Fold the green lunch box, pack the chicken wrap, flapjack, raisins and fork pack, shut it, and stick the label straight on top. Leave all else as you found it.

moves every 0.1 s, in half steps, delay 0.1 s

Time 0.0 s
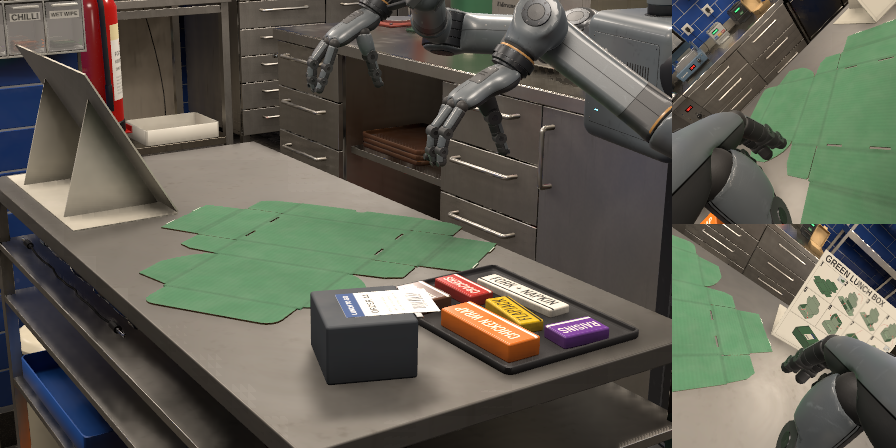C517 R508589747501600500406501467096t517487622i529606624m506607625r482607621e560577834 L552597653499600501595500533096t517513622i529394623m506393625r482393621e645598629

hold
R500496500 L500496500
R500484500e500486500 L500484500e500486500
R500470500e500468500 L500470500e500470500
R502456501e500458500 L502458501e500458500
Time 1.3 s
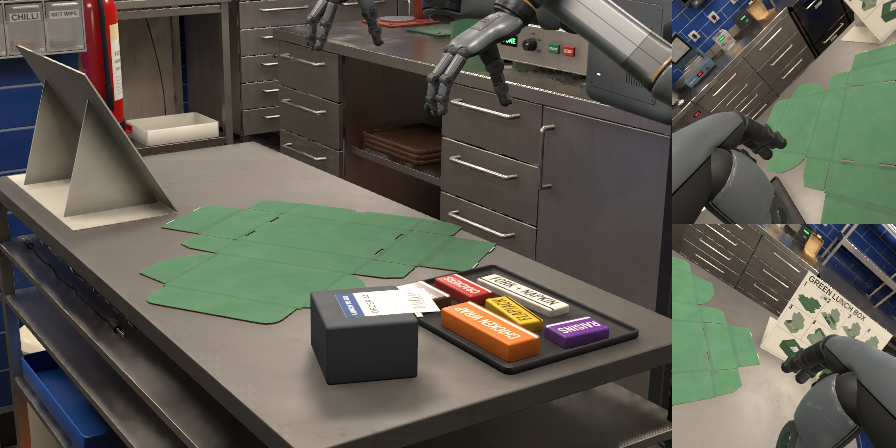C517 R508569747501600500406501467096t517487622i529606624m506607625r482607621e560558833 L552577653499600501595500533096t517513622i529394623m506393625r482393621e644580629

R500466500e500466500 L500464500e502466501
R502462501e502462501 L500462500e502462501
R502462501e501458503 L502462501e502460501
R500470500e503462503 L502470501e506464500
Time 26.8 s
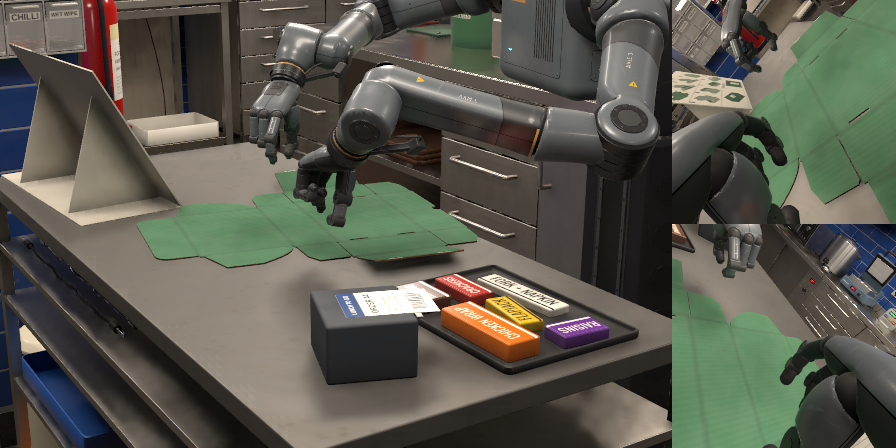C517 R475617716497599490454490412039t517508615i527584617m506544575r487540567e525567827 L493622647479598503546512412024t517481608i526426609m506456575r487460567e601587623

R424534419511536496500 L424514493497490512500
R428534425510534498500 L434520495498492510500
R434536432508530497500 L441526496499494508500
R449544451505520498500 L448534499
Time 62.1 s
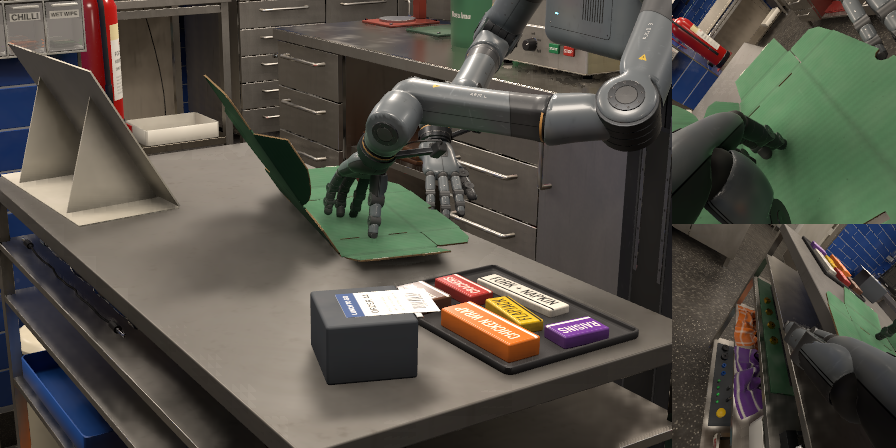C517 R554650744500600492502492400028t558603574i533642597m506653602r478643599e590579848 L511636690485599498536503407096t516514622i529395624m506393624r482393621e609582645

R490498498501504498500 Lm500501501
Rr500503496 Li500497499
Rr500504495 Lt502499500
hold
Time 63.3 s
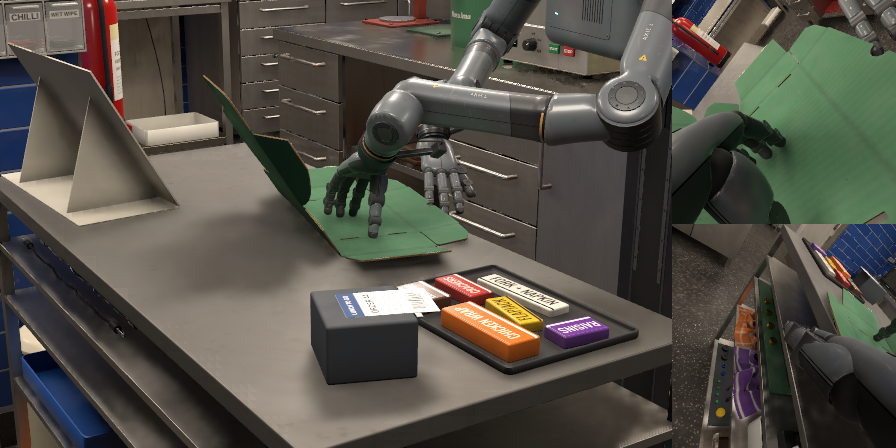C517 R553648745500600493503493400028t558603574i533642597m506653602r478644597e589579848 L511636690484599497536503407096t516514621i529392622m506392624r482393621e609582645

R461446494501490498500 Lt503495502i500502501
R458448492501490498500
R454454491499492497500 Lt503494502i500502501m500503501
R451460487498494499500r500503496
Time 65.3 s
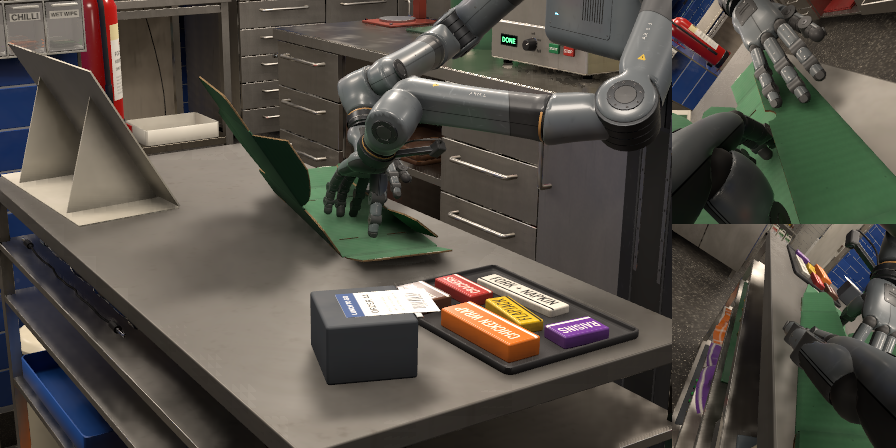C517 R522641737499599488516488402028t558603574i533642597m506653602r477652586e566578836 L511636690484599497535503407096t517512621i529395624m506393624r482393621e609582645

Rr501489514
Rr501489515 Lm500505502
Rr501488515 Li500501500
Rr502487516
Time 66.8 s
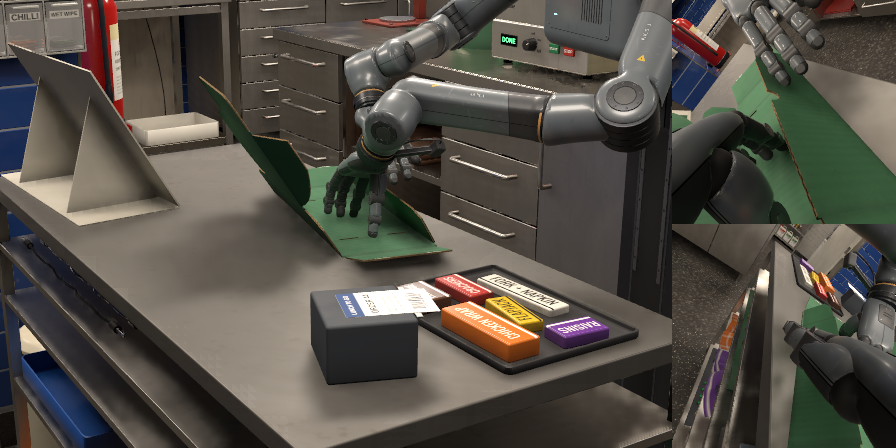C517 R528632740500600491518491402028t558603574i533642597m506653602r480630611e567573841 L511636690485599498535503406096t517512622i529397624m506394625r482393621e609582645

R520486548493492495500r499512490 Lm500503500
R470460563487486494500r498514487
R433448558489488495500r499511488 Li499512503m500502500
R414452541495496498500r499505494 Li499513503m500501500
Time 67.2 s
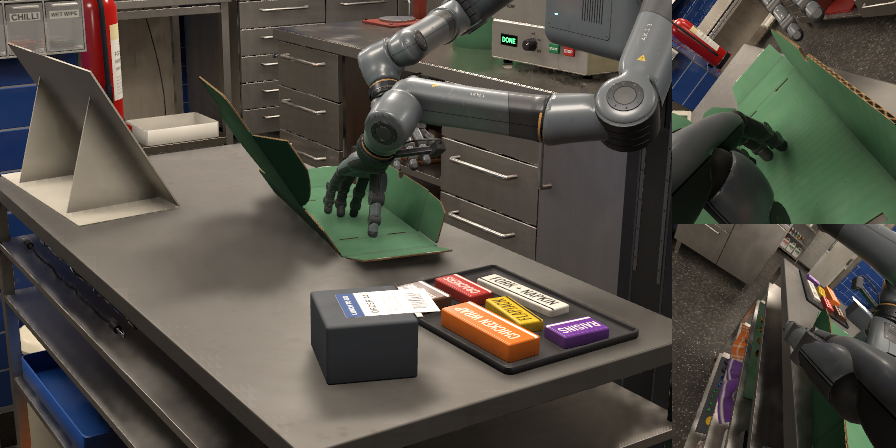C517 R533628751503599487523487404028t558603574i533642597m506653602r479639603e572566850 L511636691485599498535503406096t517512622i529398624m506396625r482393621e609582645

R403460527501504498500 Lt502497500i499512503m500499500
R397464520504508500500
R394466517506510501500
R397466516508510501500 Lm500498500
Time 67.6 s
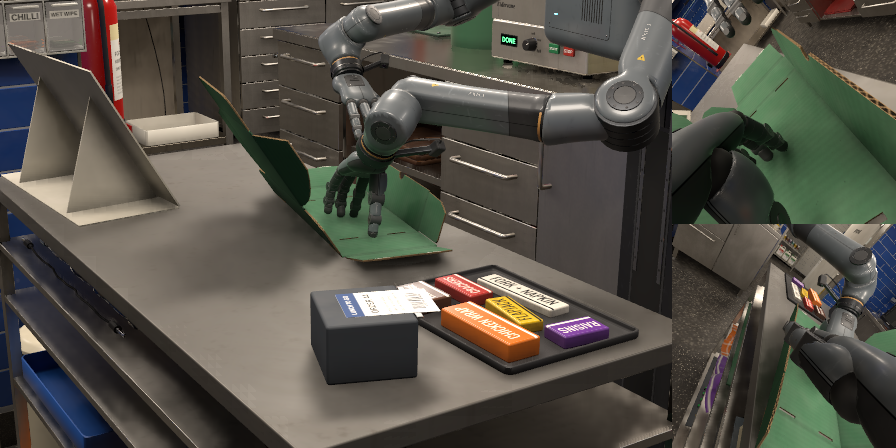C517 R514618758503599486522485404028t558603574i533642597m506653602r478644597e566562848 L511636690485599498535503406096t517512621i529398625m506395625r482393621e609582645

R396466518508510501500
R400468515506510501500 Lt501496501m500498500
R435482509504506502500 Lm500498500
R472494503 Lm500497500
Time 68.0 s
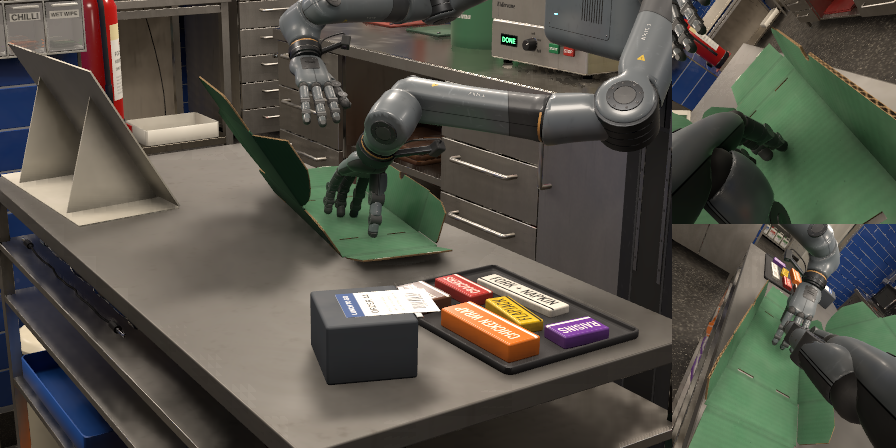C517 R492611762502599490515490402028t558603574i533642597m506653602r478644597e556561840 L511636690485599498535503406096t517512621i529397625m506395625r482393621e609582645

R496502500502502501500 Lt501496501
Lm500499500
Lm500501500
hold
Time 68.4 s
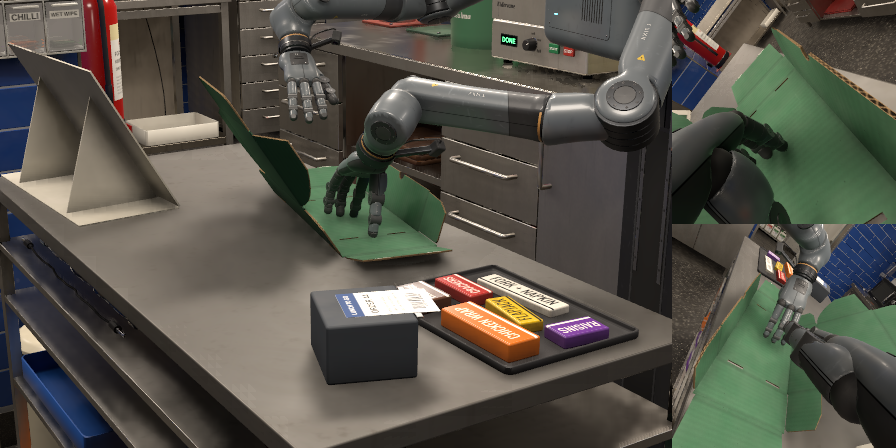C517 R489610763501600491514491401028t558603574i533642597m506653602r478644597e554560839 L511636690485599498535503407096t517512621i529398625m506392625r482393621e609582645

hold
R495504498
R493504495
R495504496
hold
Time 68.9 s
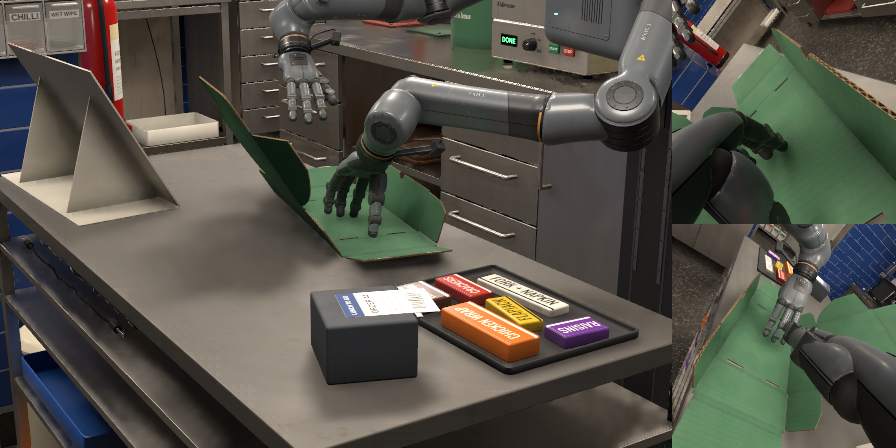C517 R489610762501600491514491401028t558603574i533642597m506653602r478644597e554561839 L511636691485599498535503407096t517512621i529398625m506393625r482393621e609582645

R496502498
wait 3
Rt501500501
Rt512491506i499495506m500497503r500500501
Rt522465522i499488512m500486512r501494507
Rt511436539i497474521m500475518r502484514
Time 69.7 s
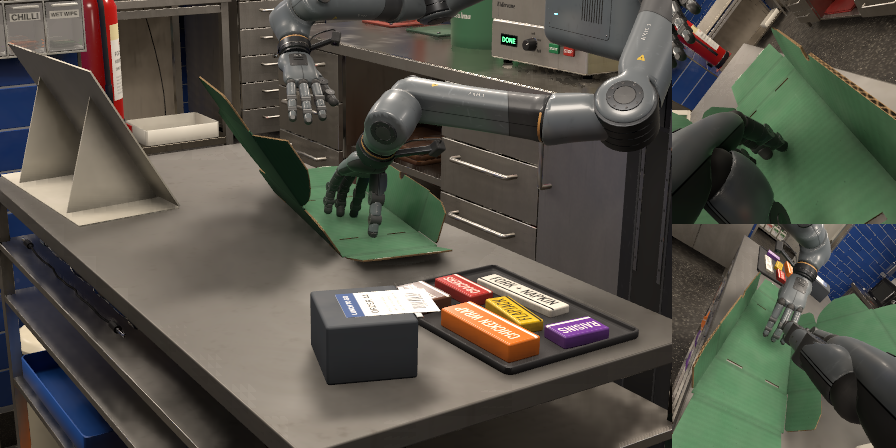C517 R489610762501600491514491401029t561601575i533641598m506652602r478644597e554561839 L511636691485599498535503407096t517512621i529398625m506393625r482393621e609582645

Rt475415543i497473519m500466516r503475518
Rt444420528m500473511r502477514
Rt447446509i499487506m500482505r502484508
Rt472472498m500490502r501487505
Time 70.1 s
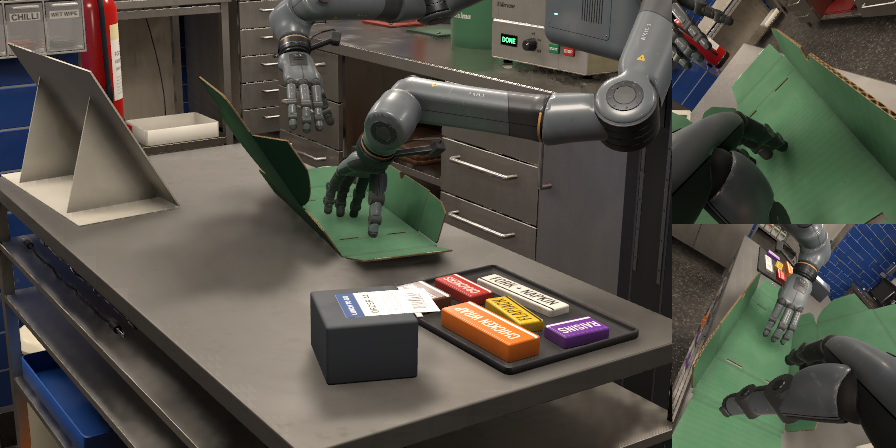C517 R489610762501600491514491401083t551515624i530613620m506617623r481620616e554561839 L511636691485599498535503407096t517512621i529398625m506393625r482393621e609582645

Rt487488497
Rm500498500
hold
hold
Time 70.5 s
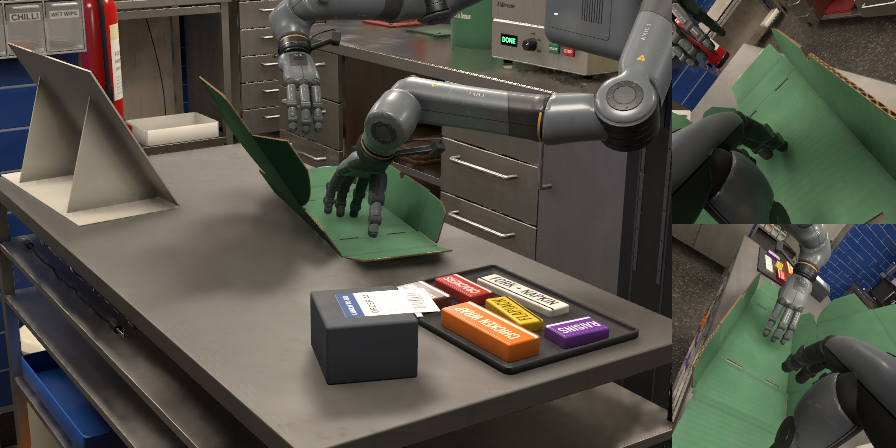C517 R489610762501600491514491401096t519488622i529606623m506607625r482607621e554561839 L511636691485599498535503407096t517512621i529398625m506393625r482393621e609582645

Rt499500500
hold
Lt501496501
R495502498t500502501i499494502m500498500r500497500 L504520495
R481506494499516497500t500508502i499487502m500492500r501492500 L504488495
R465508491498534495500t500511502i498484501m500488500r501488500 L502446495
R458508490499542493500t500511501i499488500m500488500r501488500 L500412496t500501501i500504501
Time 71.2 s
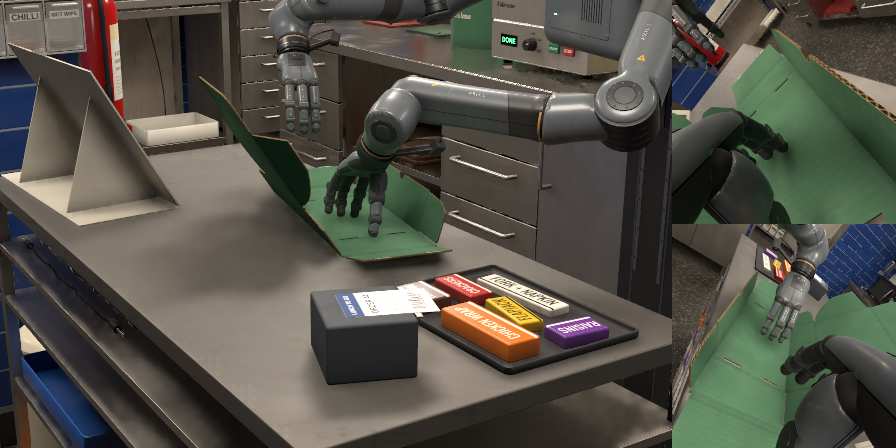C517 R488610762501600491513491401096t517488622i529603624m506606624r482605621e554561839 L511635691486599498535503406096t517511622i529399625m506393625r482393621e609582644

R458506490499542493500t500512500i499490500m500488500r501488500 L502402501498498499500t499504500i501489498
R460506491498544495500t500510500i499489500m500488500r501488500 L513422506499484497500i501486497
R458508490498544495500t499511500i499489500m500488500r501488500 L524446510499468493500i501489497
R458512490498544495500t500511500i500496500m500488500r501488500 L538472517498450486500t500501500
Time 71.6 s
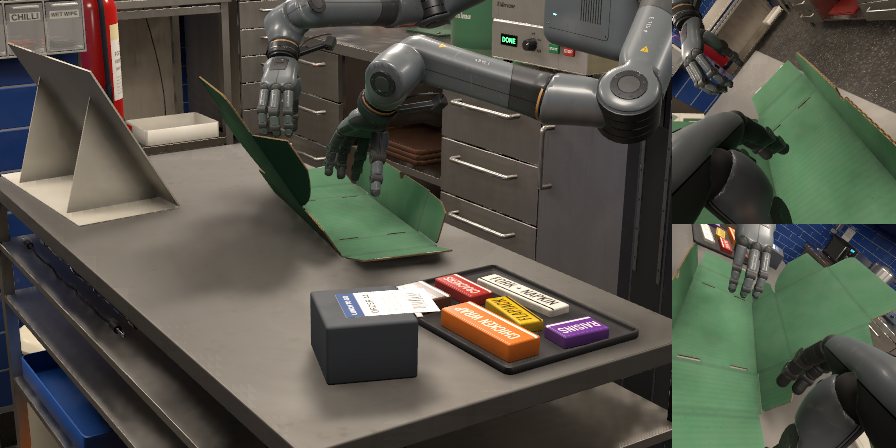C517 R479612760504599489482490402068t517503624i527585625m506590625r484589621e553562837 L512618690487599496537501407096t517512622i528402626m506393625r482393621e609578640

R461514489498542495500t500510500i500495500m500495500r500495500 L544484519496438483500
R465520489498538495500t500503500i500497500m500495500r500496500 L549492522499434482500
R469524491496534494500t500502500 L548494521499434482500
R476534490495528496500i500498500m500499500r500498500 L547500518498436484500
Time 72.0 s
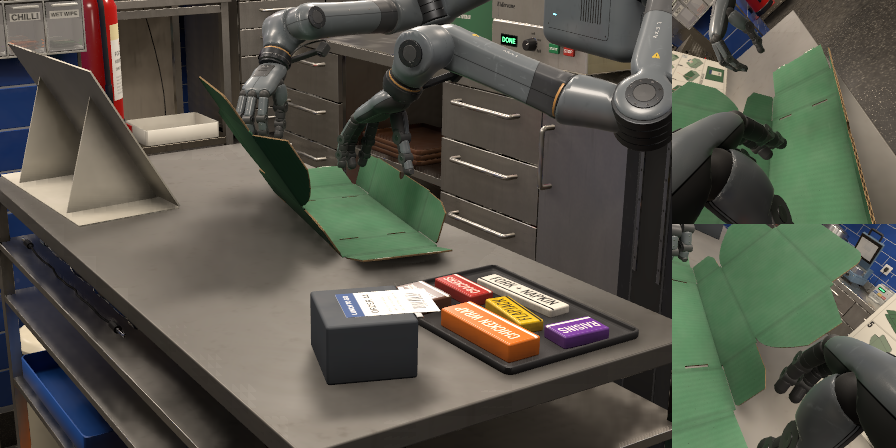C517 R471615757505599487452491413046t517516624i526577625m506578625r485577621e552564834 L520612693499600492569494428096t517513622i529394624m506393625r482393621e615581640

R481542489493524495500t500512498i499493499m500497499 L545506518498440484500
R485546489493520495500t500501500i500499500m500499500e499518482 L531528514499458488500
R485546489493518495500t499500500i500502500 L516554507499478493500
R489540486493516495500t500497500 L505576502499490497500
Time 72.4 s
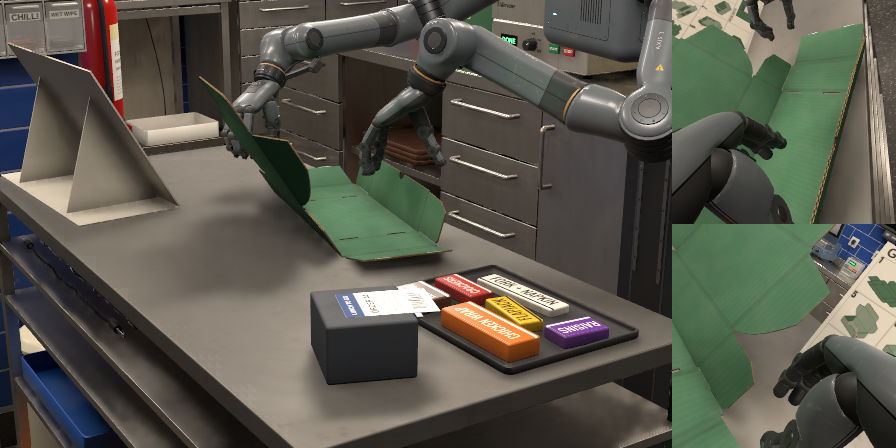C517 R465623755507598481433490426035t517522623i526571625m506574624r485576621e552568830 L531614697515599494593484468096t517513622i529394624m506393625r482393621e619587645

R495534481495512496500t500499500 L502584501
R503526477498506499500 L502568501
R510518472 L503542499
R511512470 L502530501
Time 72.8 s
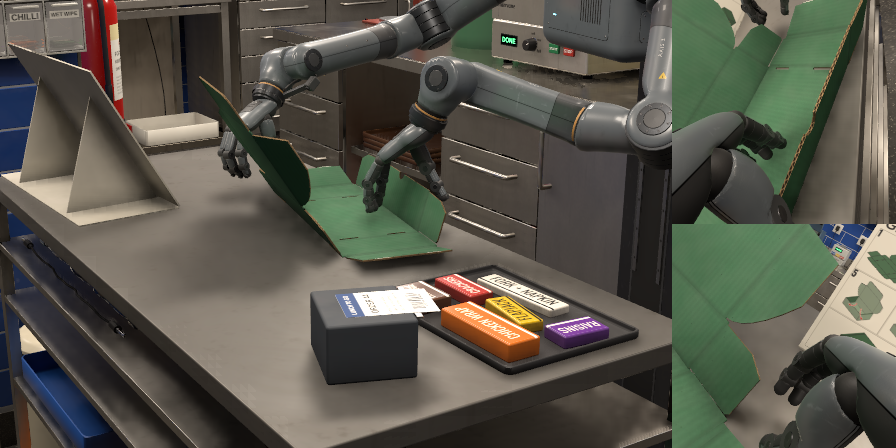C517 R464630751508597477427490432040t517519623i526575625m506575625r485576621e552572825 L532628698517598495594482472096t517513622i529394624m506393625r482393621e624590647

R511512470 L500526500
R506508481500502500500 L503520499
Lm500498500
L503518499m500498500
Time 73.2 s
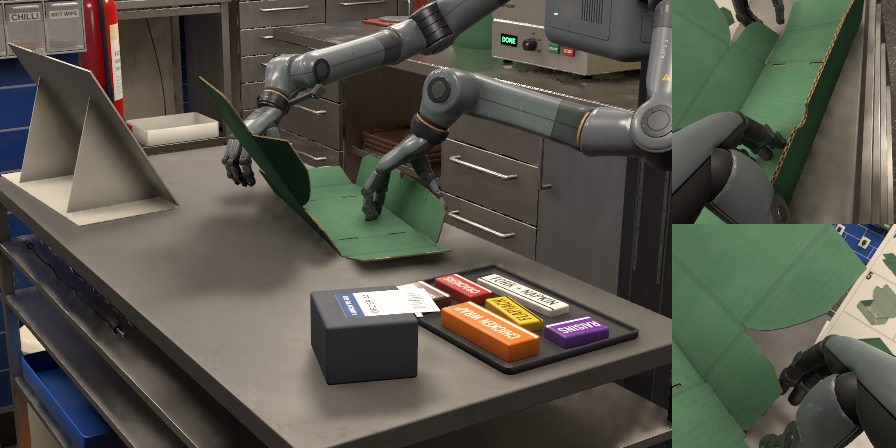C517 R466633745507597477427490433040t517519624i526575625m506575625r485576621e552574823 L532633698514599495595485472096t517513622i529394624m506395624r482393621e625591648

Lm500498501
Lm500497501
Lm500496501
Lm500496501
R497500501 Lm500496501
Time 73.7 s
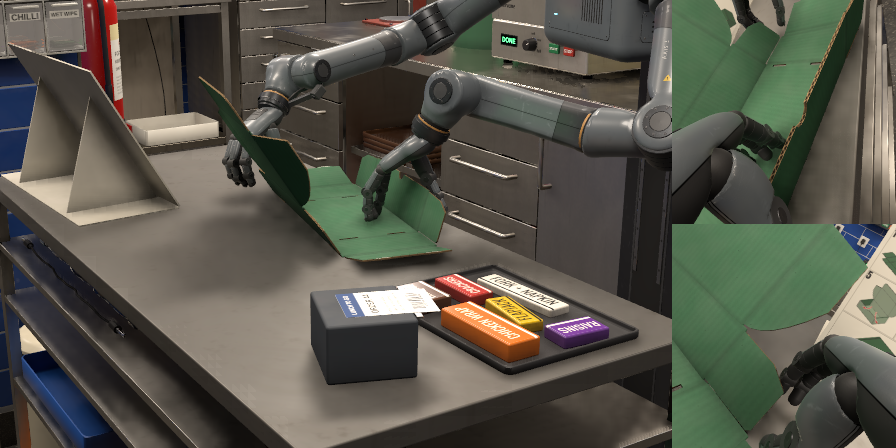C517 R467633745507597477426490433040t517519624i526575625m506575625r485576621e552574823 L532633698513599495595486472096t517513622i529394624m506394624r482393621e626591648

Lm500496501
Lm500495501
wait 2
R519504506 Lm500495500
R539506515t500502500i500498500m500498500r500497500
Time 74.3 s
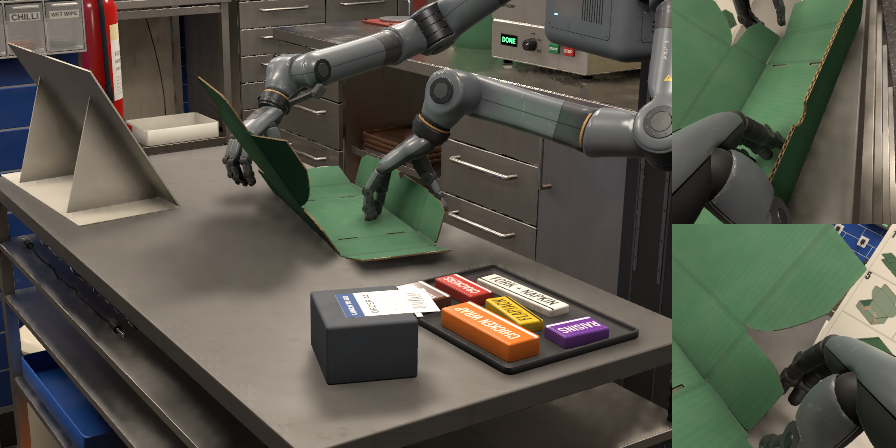C517 R467633745507597477426490433040t517519624i526575625m506575625r485576621e552574823 L532633698512599495595487472096t517513622i529394624m506394625r482393621e626591648

R548506519500498500500t500507499i500496499 Lm500495500
R548504515500494500500t501515497i499492498m500496499r501494500
R547504508499486502500t502524494i499487497m500494498
R545500498500476504500t504531488i499482495m500491497
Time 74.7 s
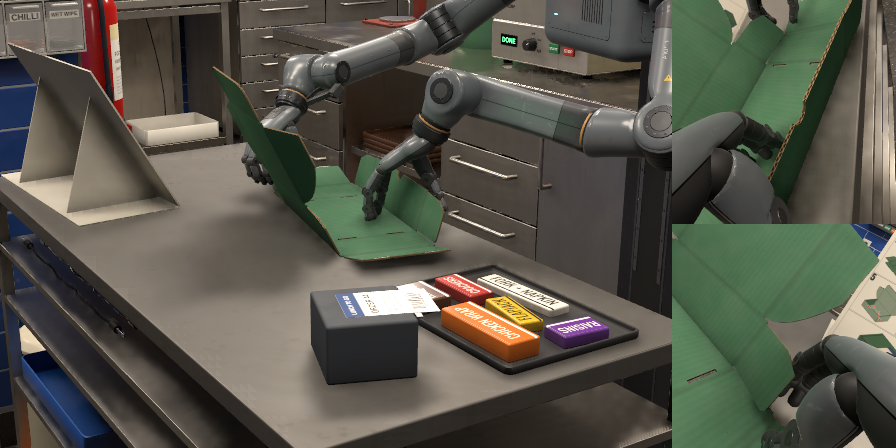C517 R475633748507597477427489432034t517523623i526573624m506573624r485573621e559575831 L532633698512599495595487472096t517513622i529394624m506393625r482393621e626591648

R539498486500462509500t503523490
R534496473503450512500t501514494i499488497m500492498r500496500
R531496465504444515500t500501501i500494499m500495500r501493500
R529496463504444515500t500495504i500497501m500498502r501493500
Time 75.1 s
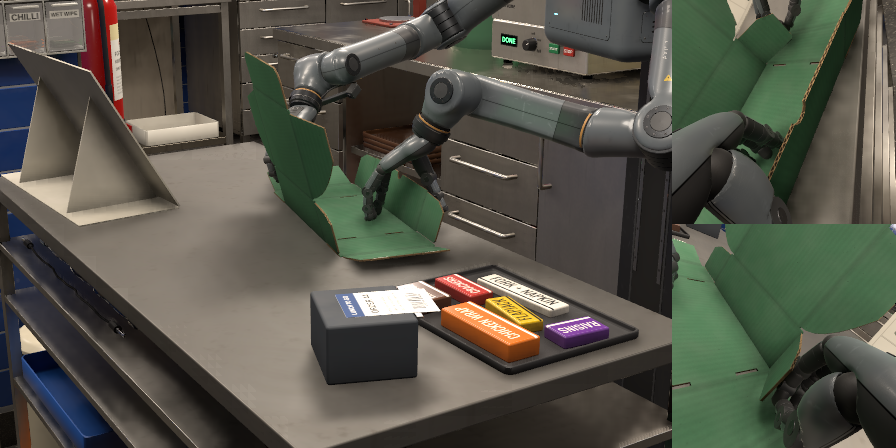C517 R485633747506597479444486418000t519550615i525559621m506564621r485569621e559572835 L532633698512599495595487472096t517513622i529394624m506392625r482393621e626591648

R529496458504446515500t499490505i500500502r501494500
R530494456505450513500t499486505i500503502m500502502r500495500
R525492454507464510500t499496502i500499500m500499500r500496500
R515490450508478506500t502514495i499490496m500495498r500497500 Lm500497501
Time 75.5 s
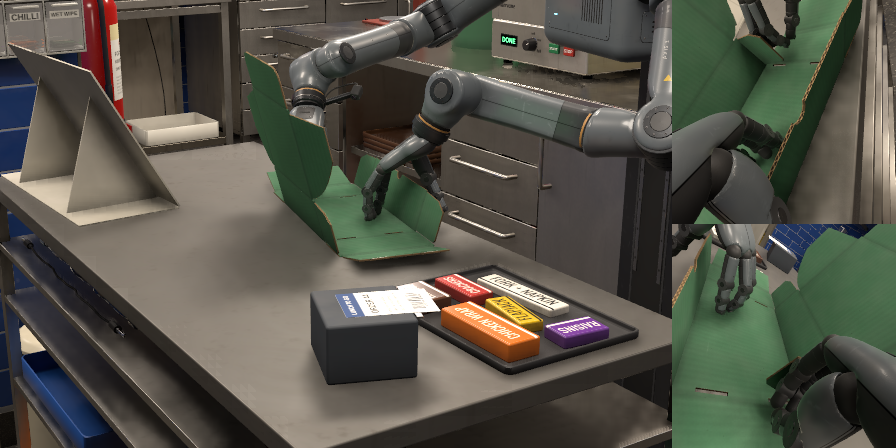C517 R492631739502599484483484403000t518543619i525558623m506561623r486560621e554571830 L532633698512599495595487472096t517513622i529394624m506392624r482393621e626591648

R510492448510490502500t504529487i499483493m500491497 Lm500498501
R505496448508498501500t504525487i499485494m500492497r500499500
R501504448504508500500t503515493i499489496m500496500r500498500
R497512448502516501500t502507496i499492497m500499500r500498500 Lm500499500
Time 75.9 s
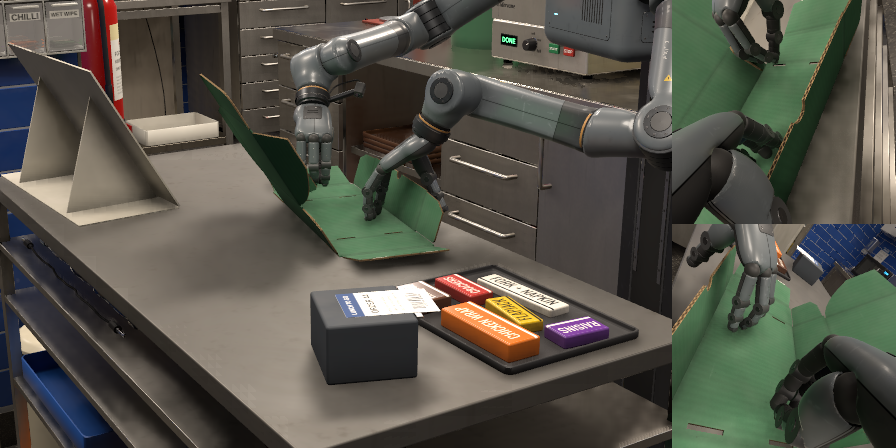C517 R496629728500600491497491400000t517548618i524556623m506555621r487557621e550571823 L532633698512599495595487472096t517513622i529394624m506391625r482393621e626591648

R491518450500520500500t501500500i500496499m500500501r500498500
R487518455500520500500t500494502i500500501m500502501r500498500 Lm500500501
R489512471t499490503i500502502m500503502r500499500 Lm500500501
R494506489499504502500i500502501 Lm500501501
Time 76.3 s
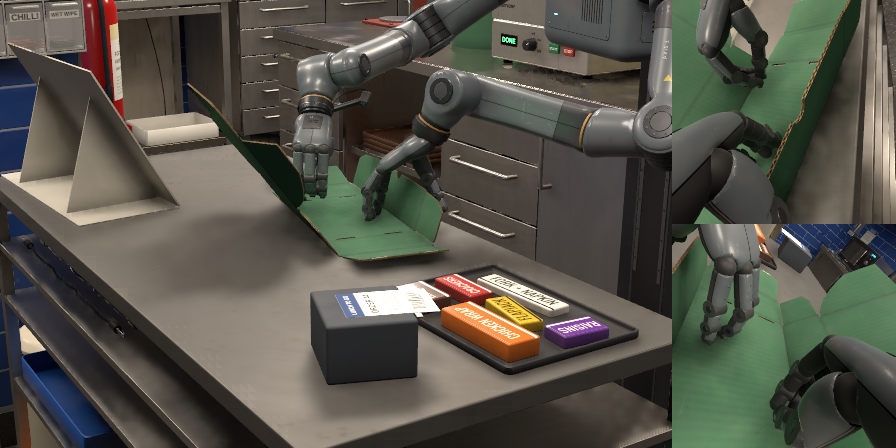C517 R495631718499600491486491401000t517546619i524556623m506555623r487554621e549575816 L532633698512599495595487472096t517513622i529394624m506391624r482393621e626591648

Rt500501500i500498499m500499500
Rt503518493i499489496m500495498 Lm500502501
Rt505530485i499482492m500491496
Rt504526485i499485492m500493496
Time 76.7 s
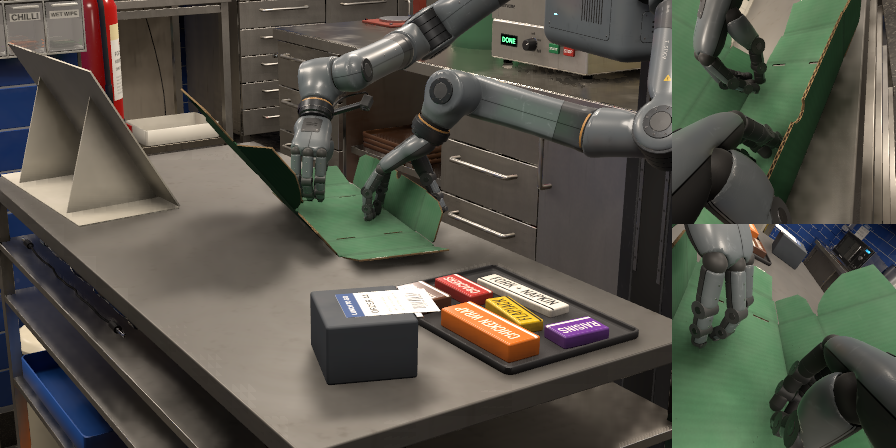C517 R494632716498600491483491402000t517544620i524554623m506555623r487553621e549575815 L531633698512599495595487472096t517513622i529394624m506391624r482393621e626591648

Rt503517491i499488494m500496498
Rt503508496i499492497m500498499 Lm500503502
Rt502501499i500497499m500500501
R502490505501496498500t500494502i500501501m500502501r500499500
R508458521501484498500t500490503i500503502m500503502 Lm500504502
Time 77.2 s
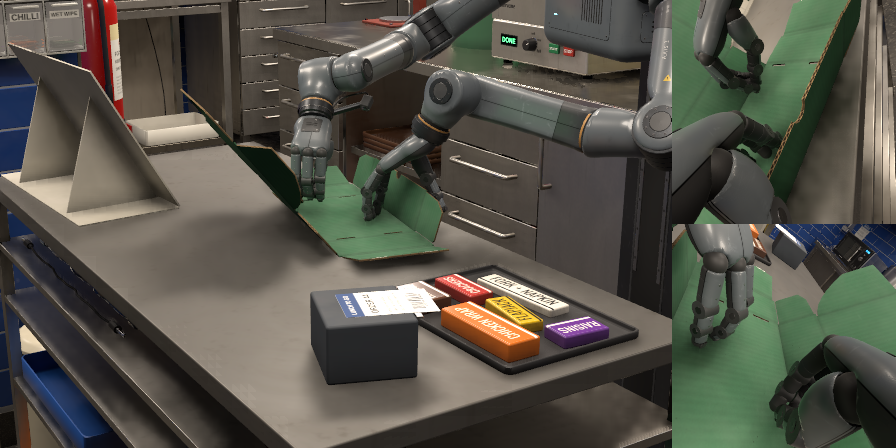C517 R494632716498600491483491402000t516547619i524555624m506554623r487553621e549575815 L531633698512599495595487472096t517513622i529394624m506391624r482393621e626591648

R510430531500474500500i500503501m500502501e486458537
R510416533500472500500t500498501i500499500
R509422539496474500500t502516494i499490496m500495498 Lm500504502
R508446560490474502500t504529486i499483492m500491496
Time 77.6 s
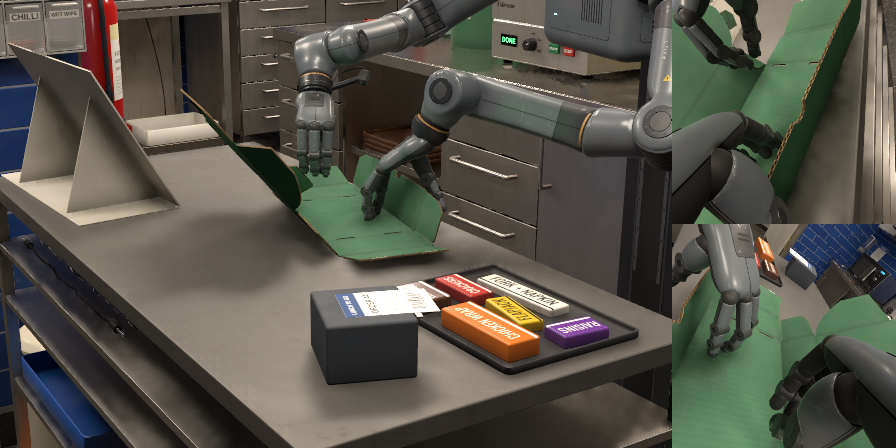C517 R496619722499600491498491400002t516538621i524557625m506557624r487552621e547568821 L531633698512599495595487472096t517513622i529394624m506392624r482393621e626591648

R507472588484474502500t505528484i499483491m500491495 Lm500505502
R504490609479474504500t500490504i500501502m500499501
R506502616476476505500t500490504m500498501
R515512614475476507500t500492504i500499502
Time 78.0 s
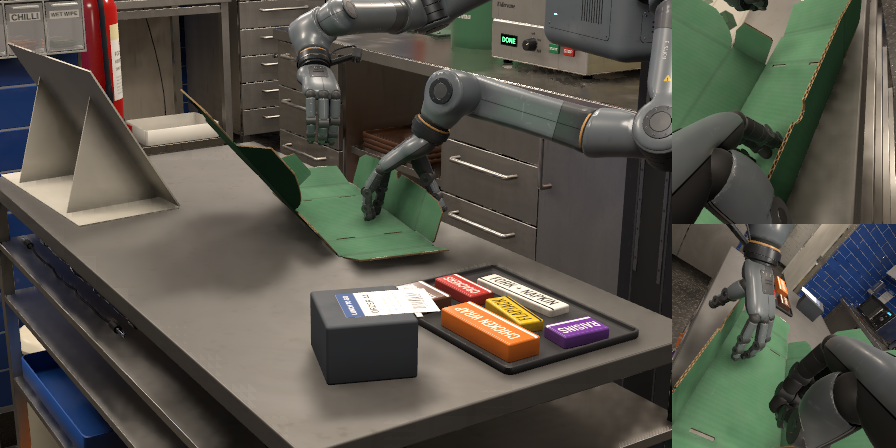C517 R498612735499598482514482403000t516548618i524554623m506554623r487552621e553564834 L531633698512599495595487472096t517513622i529394624m506392625r482393621e626591648

R531522603473480506500i500498500m500498501
R554536587474484508500 Lm500505501
R572550575474488508500t500501500i500498499
R580556566475490507500t501502500e586512542
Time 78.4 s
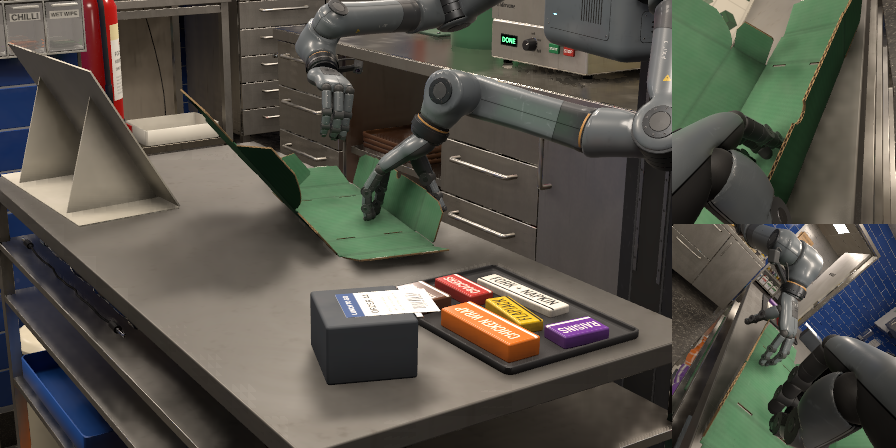C517 R503614758497593463530466411000t516539623i524553626m506552625r487552621e567566847 L531633698512599495595487472096t517513622i529394624m506392625r482393621e626591648

R579554550477492507500
R571552514483494508500i500499500m500500499
R563550480486496507500t502510497i499492497m500496498
R554548452490498507500t504523490i499484493m500492496 Lm500505502
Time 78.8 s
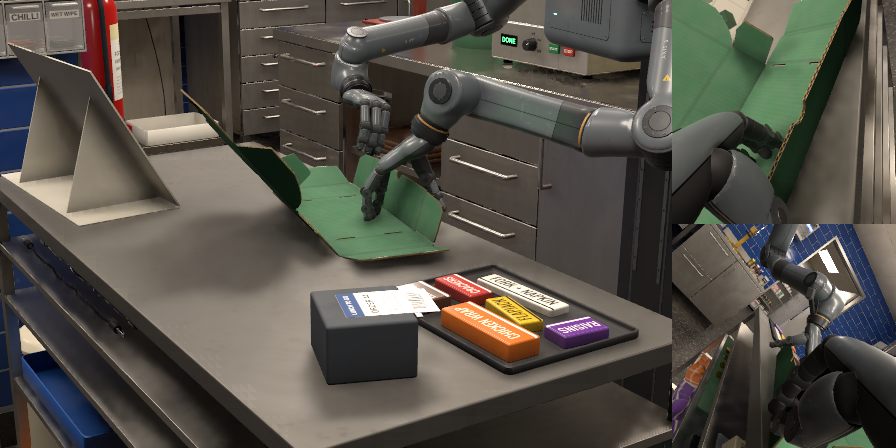C517 R520625769494585447538453421000t516540623i524553625m506551625r487552621e584569854 L531633698512599495595487472096t517513622i529394624m506392624r482393621e625591648

R542538449494498504500t505530484i498480490m500490494
R523520468t503522489i499486493m500494496
Rt502512494i499490496m500496498 Lm500506503
Rt501504497i500495498m500499499
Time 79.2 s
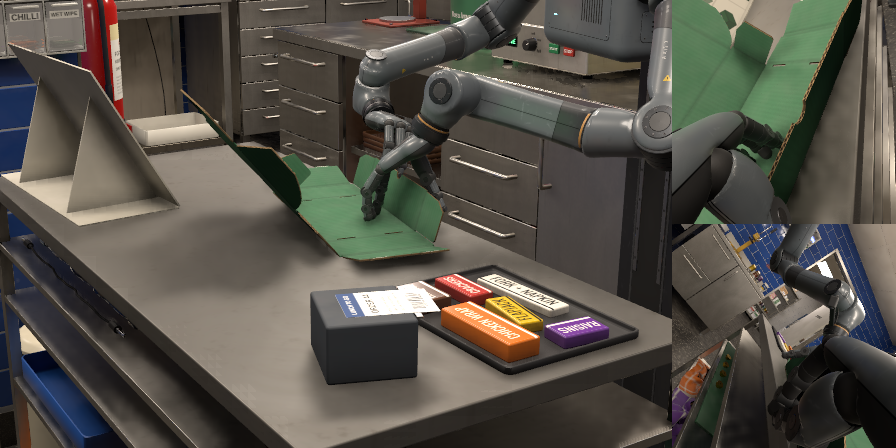C517 R531633760492581441542449425000t516544621i524551624m506550624r487552621e589575851 L531633698512599495595487472096t517513622i529394624m506392624r482393621e626591648

Rt501496500i500499500m500501500
Ri500500499
R486500498i500500499
R462500496i500499500e473504488 Lm500505501
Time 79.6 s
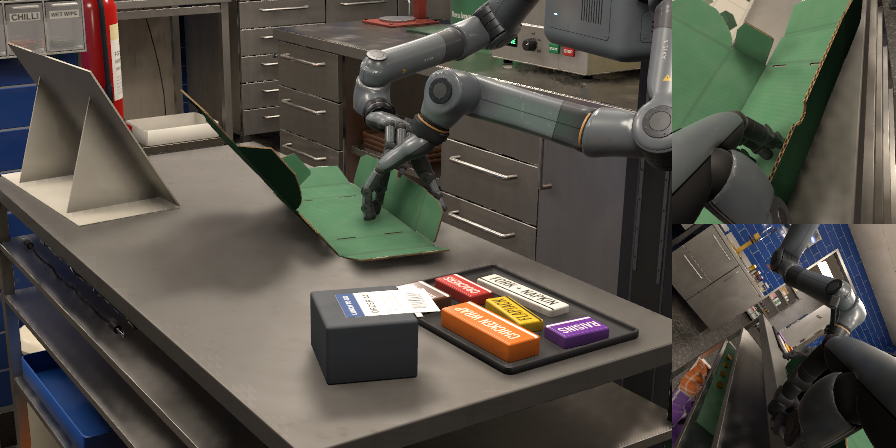C517 R531634760492581441542449425000t516540622i524551625m506551624r487552621e589575851 L531633698512599495595487472096t517513622i529394624m506393625r482393621e626591648

R445502496i500500501e461508480
R441502496i500499500m500499500e458510475
R443500490501500498500t501507498i500495498m500498499e459510473
R446498483502500495500t503520492i499488494m500494497e455508469
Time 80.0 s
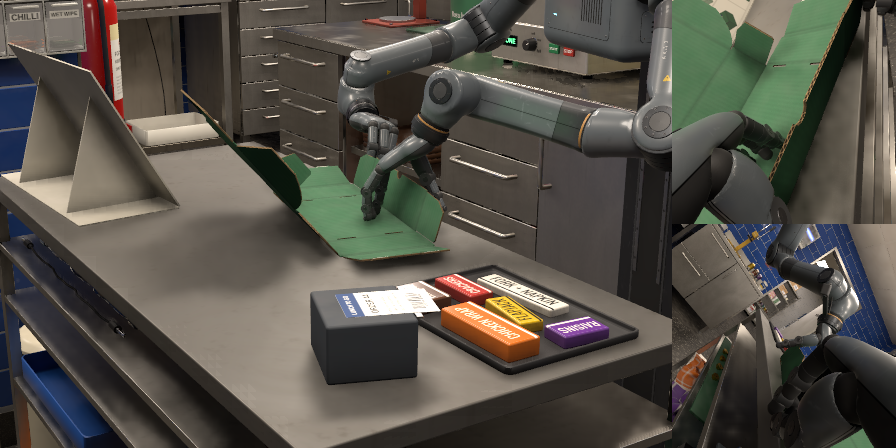C517 R522634760492581441542449425000t516539622i524551625m506551624r487552621e582577848 L531633698512599495595487472096t517513622i529394624m506394625r482393621e626591648

R449498471505500489500t502514495i499492496m500496498e450506465
R453498462508502486500t501505499i500497499m500498500 Lm500504502
R461498454515502485500t500497501i500500501m500500501
R466494448524502486500
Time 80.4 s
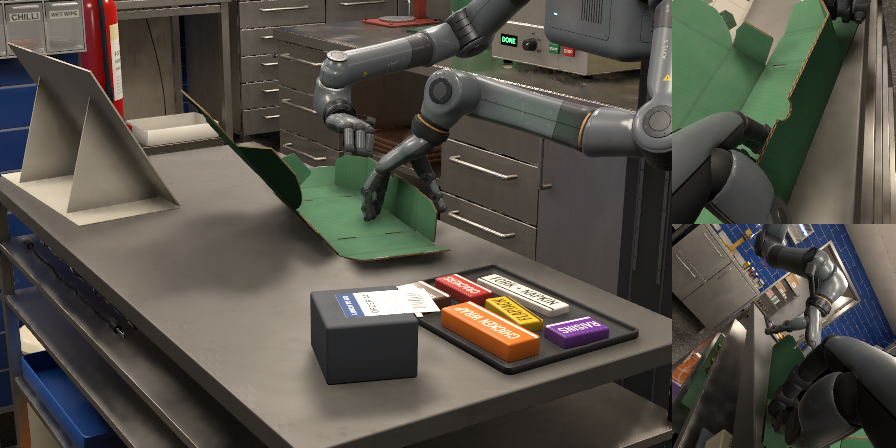C517 R513633755497582443539449424000t516543621i524551624m506550624r487551621e572578840 L531633698512599495595487472096t517513622i529394624m506393624r482393621e626591648

R471492446531500490500
R475490443537498495500i500499499
R481490439542492499500m500500499 Lm500504501
R490492434547486503500t500501500
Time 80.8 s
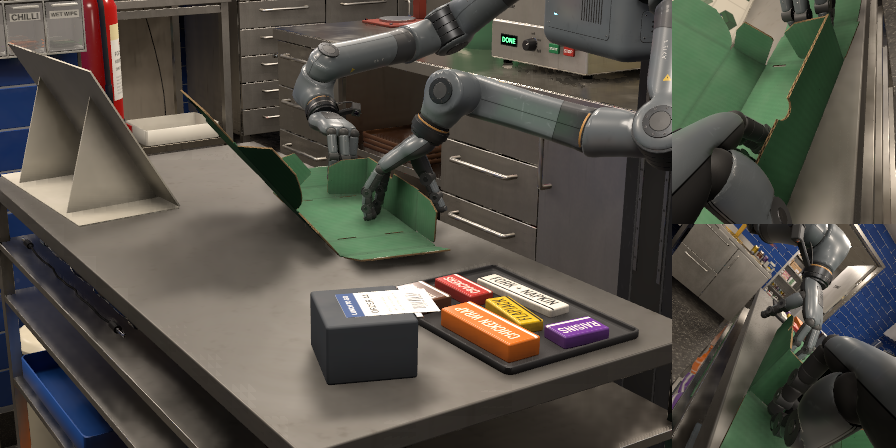C517 R506632744505593463535464414000t516539622i524551625m506550625r487551621e559575832 L531633698512599495595487472096t517513622i529394624m506393625r482393621e626591648

R501496437541482505500
R517500446526478505500
R530506456512476503500 Lm500503502
R538510462504476502500
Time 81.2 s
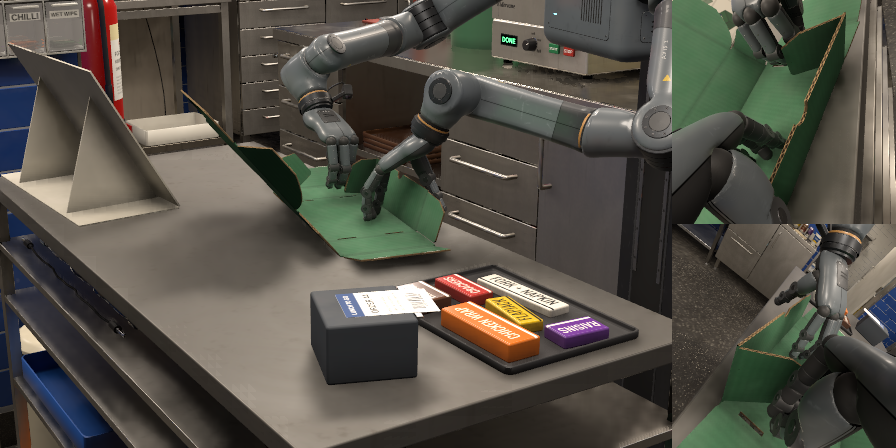C517 R506631732505599491548490413000t515538622i524549624m506550624r487551621e548571820 L531633698512599495595487472096t517513622i529394624m506394624r482393621e626591648

R532508472500482500500
R515504487
hold
Lm500502501
